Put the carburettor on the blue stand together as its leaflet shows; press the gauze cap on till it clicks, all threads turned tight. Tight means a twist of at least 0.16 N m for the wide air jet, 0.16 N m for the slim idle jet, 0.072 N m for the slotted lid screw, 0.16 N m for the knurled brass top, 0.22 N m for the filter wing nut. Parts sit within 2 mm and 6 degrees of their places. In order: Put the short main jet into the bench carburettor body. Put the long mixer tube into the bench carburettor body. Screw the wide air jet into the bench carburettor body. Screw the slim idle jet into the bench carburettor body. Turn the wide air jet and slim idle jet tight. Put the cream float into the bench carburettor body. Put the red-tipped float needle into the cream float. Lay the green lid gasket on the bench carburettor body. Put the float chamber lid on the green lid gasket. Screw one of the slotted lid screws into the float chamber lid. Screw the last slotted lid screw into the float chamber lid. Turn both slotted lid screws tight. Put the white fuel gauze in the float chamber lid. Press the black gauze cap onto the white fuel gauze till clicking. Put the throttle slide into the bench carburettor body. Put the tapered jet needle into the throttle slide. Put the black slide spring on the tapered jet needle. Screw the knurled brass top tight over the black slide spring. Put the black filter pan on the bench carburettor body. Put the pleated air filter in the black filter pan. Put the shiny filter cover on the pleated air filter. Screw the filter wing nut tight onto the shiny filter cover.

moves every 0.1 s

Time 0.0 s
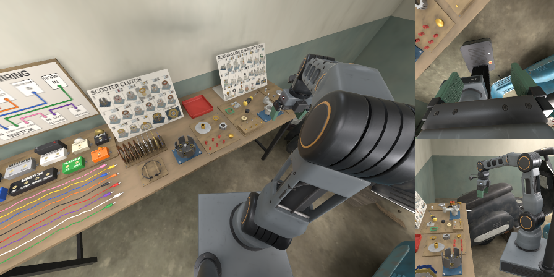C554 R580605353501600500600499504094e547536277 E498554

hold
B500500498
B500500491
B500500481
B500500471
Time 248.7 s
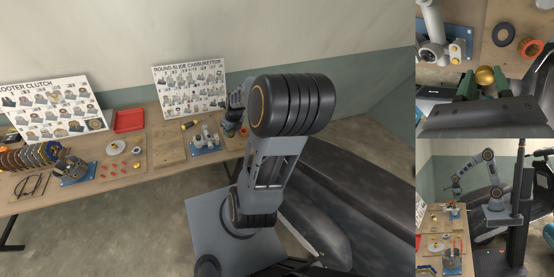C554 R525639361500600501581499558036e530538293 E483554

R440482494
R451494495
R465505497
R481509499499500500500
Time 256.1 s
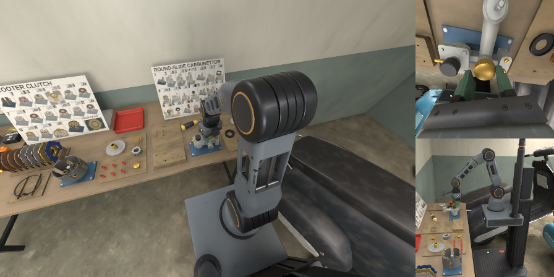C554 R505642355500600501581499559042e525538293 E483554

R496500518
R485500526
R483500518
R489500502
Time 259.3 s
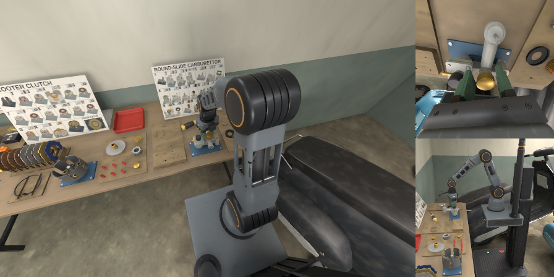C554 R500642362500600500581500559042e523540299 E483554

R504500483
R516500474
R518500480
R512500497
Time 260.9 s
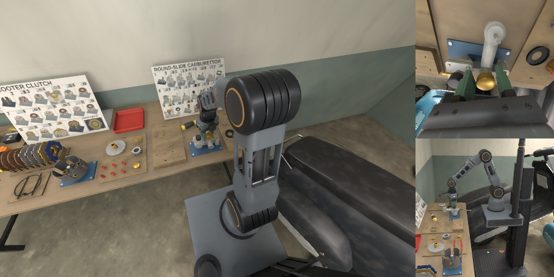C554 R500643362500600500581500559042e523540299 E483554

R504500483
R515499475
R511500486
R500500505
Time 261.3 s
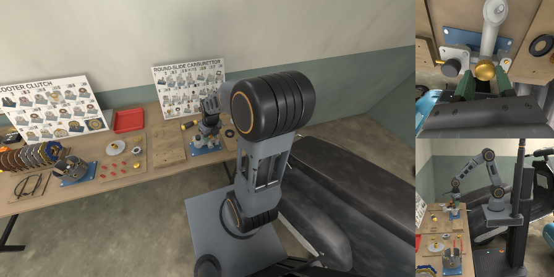C554 R503643357500600501581499559042e524538294 E483554

R496500511
hold
hold
hold
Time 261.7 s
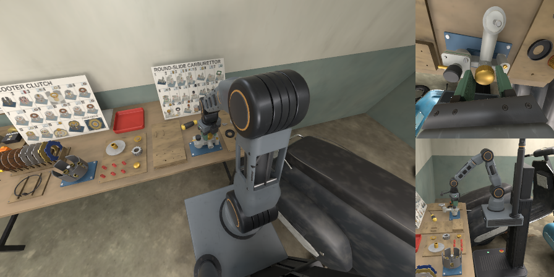C554 R503642359500600501581500558042e524539296 E483554

R500501500500500500478
hold
hold
hold
hold
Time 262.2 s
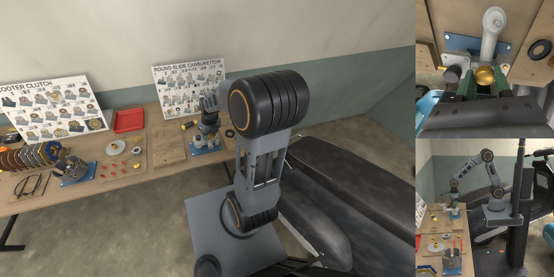C554 R503643359500600501581500558036e524539296 E483554

hold
hold
hold
R500499500500507500500
R500499500500513500500
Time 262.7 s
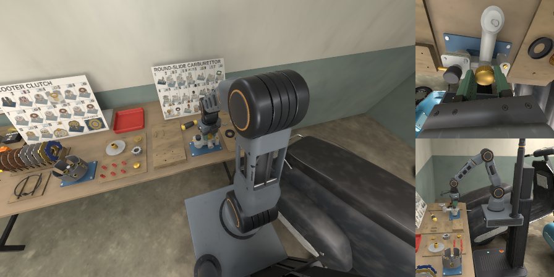C554 R503643359500600501584500553036e524539296 E483554

R500499500500511500500
hold
hold
R500500500500504500500
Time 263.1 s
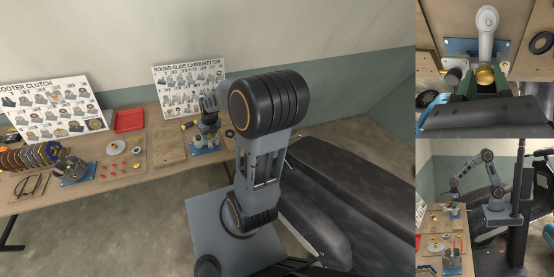C554 R503643359500600501588500548035e524539296 E483554

R500500500500506500500
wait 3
R500500500500501500510
hold
hold
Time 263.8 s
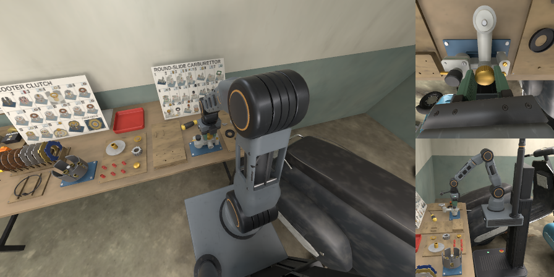C554 R503643359500600501590499544036e524539296 E483554

hold
hold
hold
R500497500
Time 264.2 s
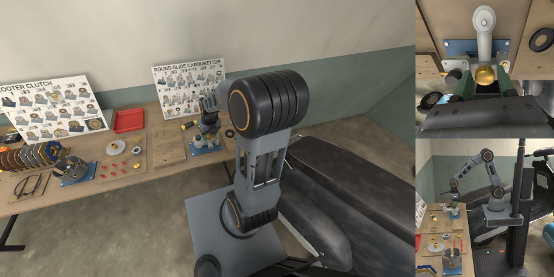C554 R503643359500600501590500543046e524539296 E483554

R500492500
R500488500
R500485500
R509485506500497500521
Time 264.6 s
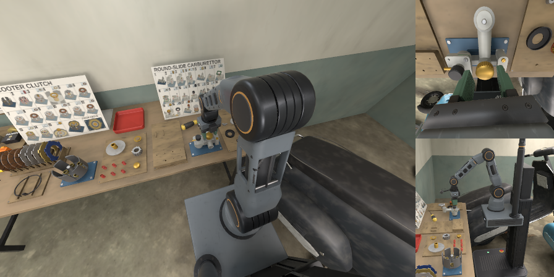C554 R503638359500600501590499543046e525538293 E483554

R526488517500492500500
R541498526500487500500
R548510530500484500500
R547524530500484500500
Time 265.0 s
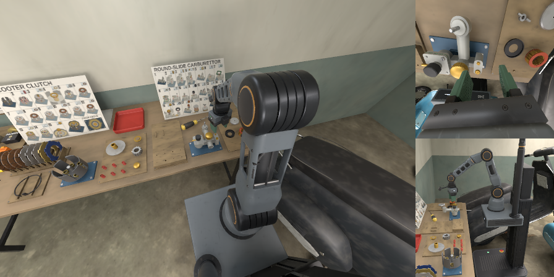C554 R518637368500600501582500558058e528539298 E483554

R543536527500486499500
R534540521500489499500
R522537514501492499500
R512527508501496500500
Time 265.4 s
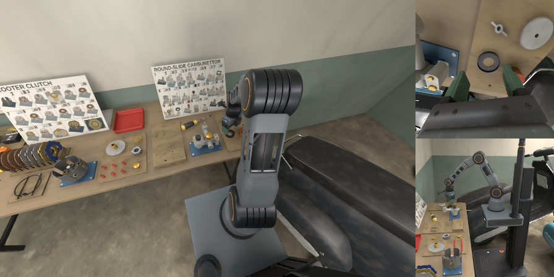C554 R532652377500600500571500571067e532546313 E483554

R505517503
R502508500
R500503499
hold
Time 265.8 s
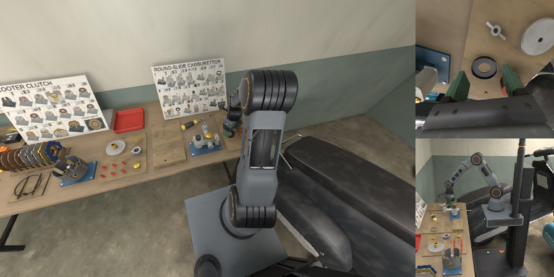C554 R533657378500600501570500571067e533548316 E483554

hold
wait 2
R500502500500499499500
R500505500
R500510500
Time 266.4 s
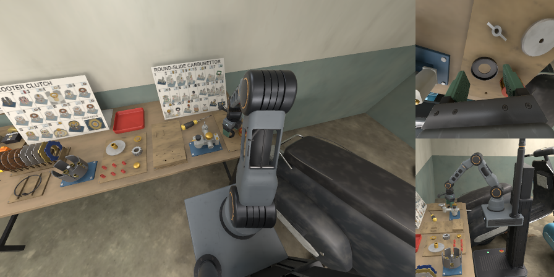C554 R533658378500600501569499572067e532549317 E483554

R500513500
R500511500
R500507500
hold
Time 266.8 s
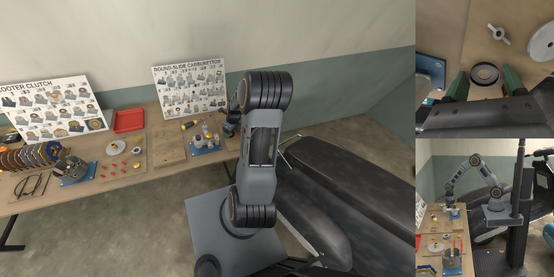C554 R533662378500600501569499572067e532551319 E483554

hold
R500500500500500500474
hold
hold
hold
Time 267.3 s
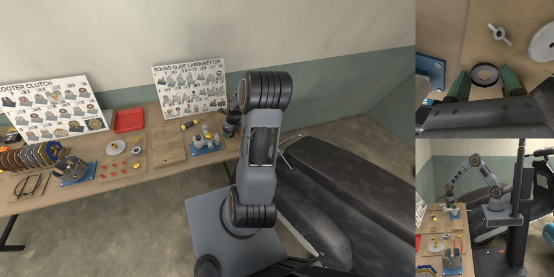C554 R533662378500600501569499572057e532551319 E483554

hold
hold
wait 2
R500496500
R499491500
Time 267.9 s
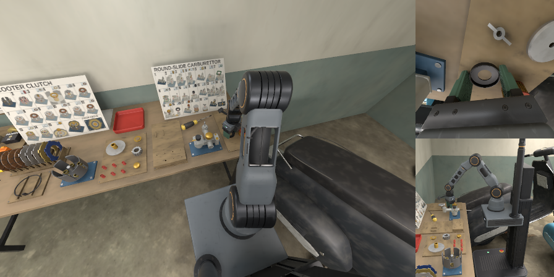C554 R533662378500600501569499572055e532550319 E483554

R498488500
R495485500
R485476501500501500500
R474467501500502500500
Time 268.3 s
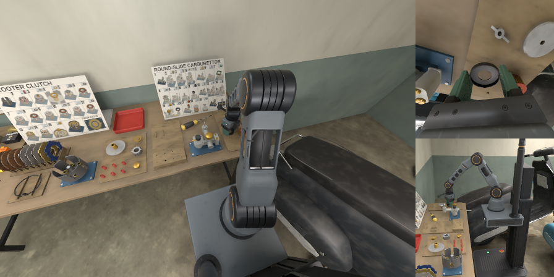C554 R530655378500600501570499572055e531548315 E483554

R465459501500503500500
R461457501500503501500
R456459501500503501500
R453467501499503500500
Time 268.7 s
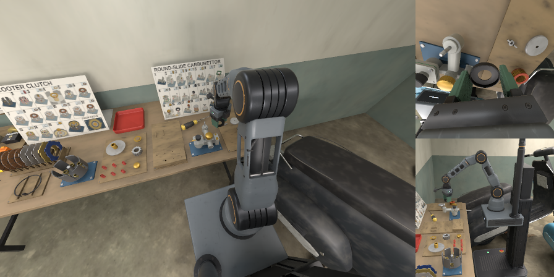C554 R514637378500600501573499568055e526543307 E483554

R453488501499503500500
R457510502500503501500
R473525501
R490528500
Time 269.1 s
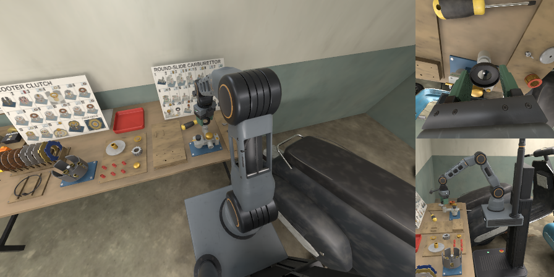C554 R497638379500600501575499566055e520545309 E483554

R500521500
R501511500500500500500
R501504500
hold
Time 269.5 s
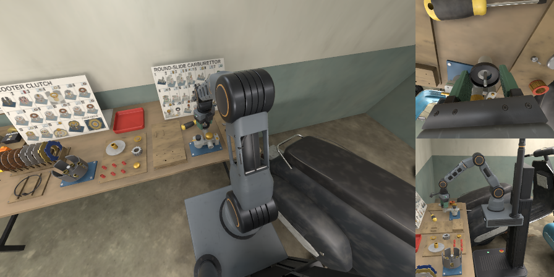C554 R497644379500600501575499566055e519547312 E483554

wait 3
R500500500
R500501500
R500502501
R500503501
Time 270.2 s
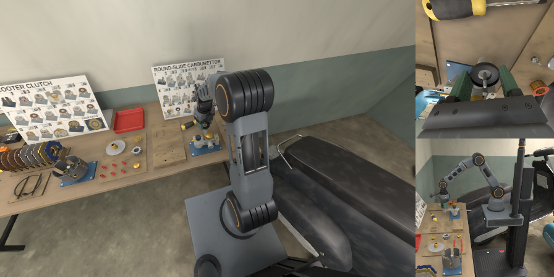C554 R497645379500600501575499566055e519547312 E483554

R500503501
R500503500
R500503500
R500503500
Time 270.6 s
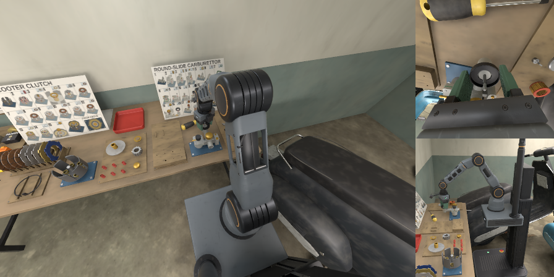C554 R497646379500600501575499566055e519548313 E483554

R500504500
R500505500
R500498500
hold
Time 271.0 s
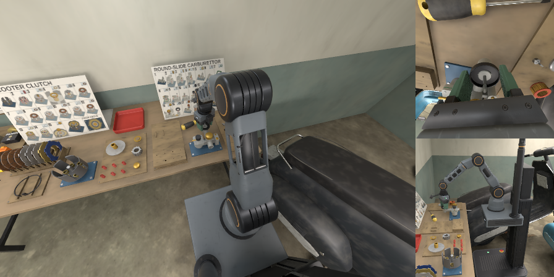C554 R497646379500600501575499566055e518548313 E483554

hold
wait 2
R500500500
hold
R500499500
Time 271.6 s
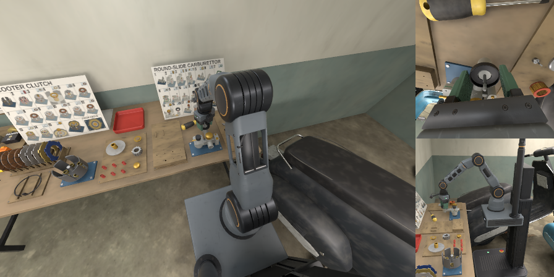C554 R497646379500600501575499566055e519548313 E483554

hold
R500499500501500500500
hold
R500501500
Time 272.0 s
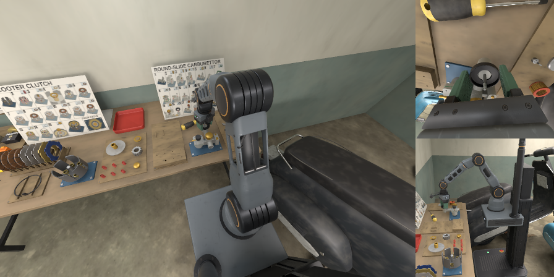C554 R497646379500600502575499566055e519547312 E483554

R500502500
R500503500
R500500500
hold
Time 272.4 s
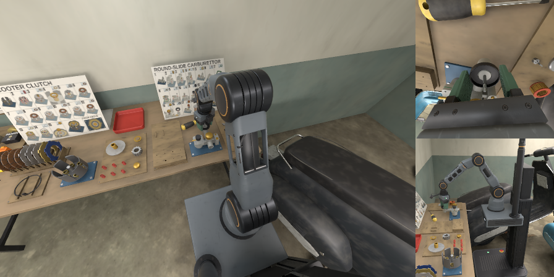C554 R497646379500600502575499566055e519547313 E483554

hold
hold
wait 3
R499499501500500501500
R499498501
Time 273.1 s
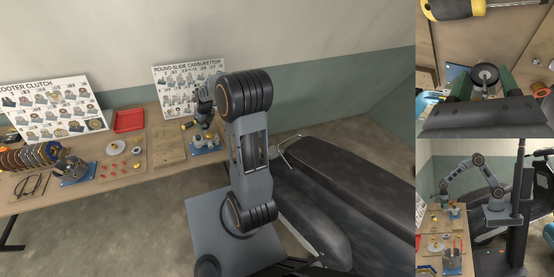C554 R497646379499600502575499566055e519547313 E483554

R500499501501500501500
R500500500
R500501500
R500502500
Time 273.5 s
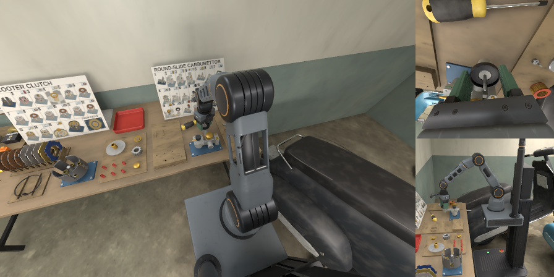C554 R497646379499600502575499566055e519547312 E483554

R500503500
R500500500
hold
hold
hold
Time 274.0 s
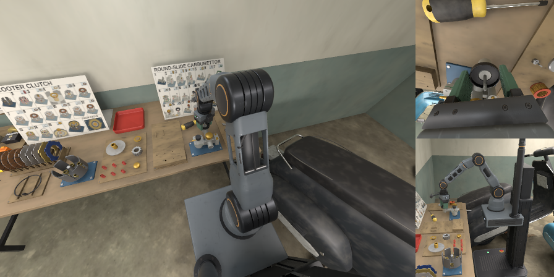C554 R497646379499600502575499566055e519547312 E483554

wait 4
R501499500501500501500
R501498500502500502500
R500499500503500502500
hold
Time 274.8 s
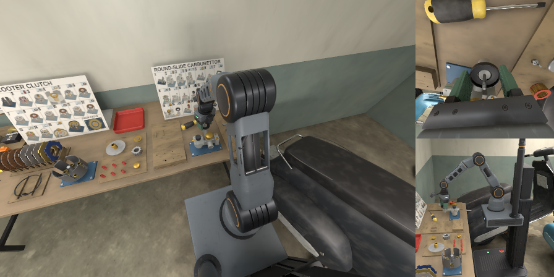C554 R497646379497600505575499566055e519546311 E483554

R500502500
R500503500
R500503500
R500500500
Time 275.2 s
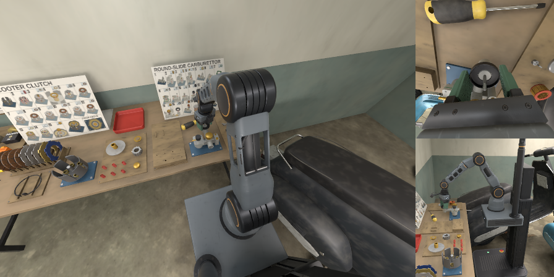C554 R497646379497600506575499566055e519547311 E483554

hold
hold
hold
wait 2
R500499500500500501500
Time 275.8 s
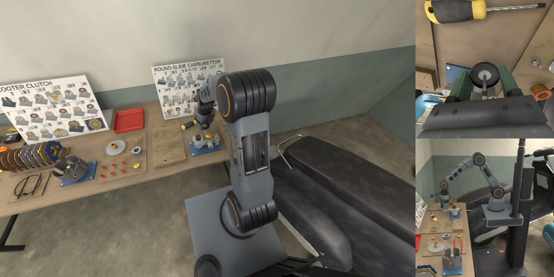C554 R497646379496600505575499566055e519546311 E483554

R500498500502500502500
R501498500503500502500
R501499500503500502500
R500501500502500502500
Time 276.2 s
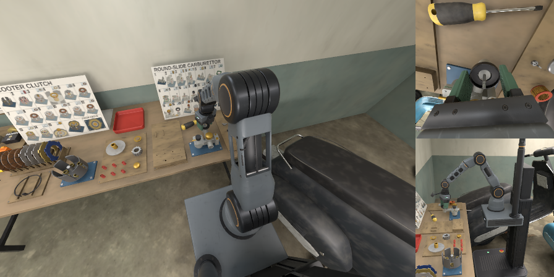C554 R497646379493599509575499566055e520546310 E483554

R500502500
R500502500
R500503500
R500504500
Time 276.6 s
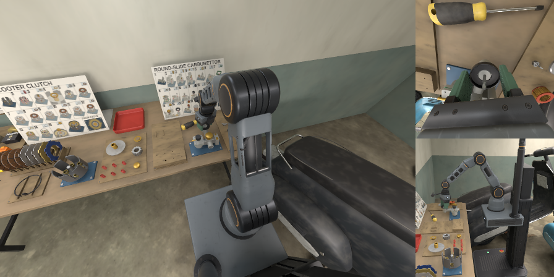C554 R497646379493599509575499566055e520546310 E483554

R500500501
hold
R500497501
hold
hold
